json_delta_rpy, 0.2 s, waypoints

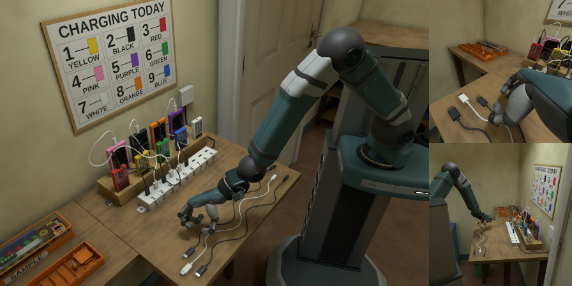R 376 -501 38, 54 -8 -84, -11 -99 2, 16, tips 17 25 107, 17 69 108, 6 43 74. Base. Camera 913 -327 749, -79 -18 -59, -22 97 0

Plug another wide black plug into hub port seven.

{"arm": {"position": {"x": 23.1, "y": -0.8, "z": -19.1}, "rotation": {"roll": 0.9, "pitch": -1.3, "yaw": 0.5}, "thumb": {"thumb_x": 0.0, "thumb_y": -0.2, "thumb_z": 0.0}, "index": {"index_x": 0.0, "index_y": 0.0, "index_z": -0.1}, "middle": {"middle_x": 0.0, "middle_y": 0.0, "middle_z": 0.1}}, "base": {"forward": 0.1, "left": 0.0, "turn_left": 0.0}}
